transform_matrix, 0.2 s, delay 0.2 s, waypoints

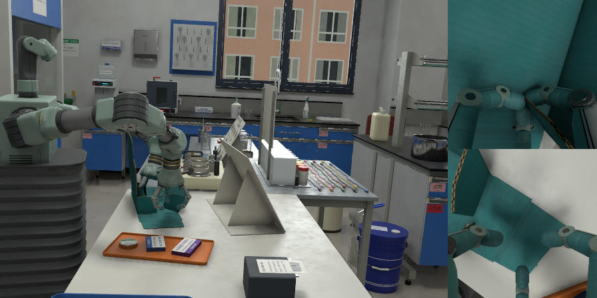R 495 -166 908, 0 14 -99, 3 -99 -14, 51, tips 0 -34 135, 29 17 134, -29 17 134. L 437 113 853, -26 -31 -91, -58 -70 40, 0, tips 0 12 134, 6 -2 130, -6 -2 130. Base. Camera 278 -1675 1389, 25 95 -17, 97 -25 5
right matrix: 0.999 0.034 0.000 0.495 0.034 -0.990 0.138 -0.166 0.005 -0.138 -0.990 0.908; gripper: 0.051; thumb: 0.000 -0.034 0.135; index: 0.029 0.017 0.134; middle: -0.029 0.017 0.134
left matrix: 0.769 -0.585 -0.258 0.437 -0.639 -0.703 -0.311 0.113 0.000 0.404 -0.915 0.853; gripper: 0.000; thumb: 0.000 0.012 0.134; index: 0.006 -0.002 0.130; middle: -0.006 -0.002 0.130
base: 0.000 0.000 0.000

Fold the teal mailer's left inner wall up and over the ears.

right matrix: 0.999 0.033 -0.004 0.474 0.034 -0.991 0.127 -0.226 0.001 -0.127 -0.992 0.868; index: 0.028 0.018 0.134; middle: -0.029 0.017 0.135
left matrix: 0.773 -0.570 -0.279 0.432 -0.635 -0.703 -0.322 0.112 -0.013 0.426 -0.905 0.838; gripper: 0.006; thumb: 0.000 -0.005 0.120; index: -0.012 0.007 0.114; middle: 0.012 0.007 0.114
base: 0.000 0.000 -0.001
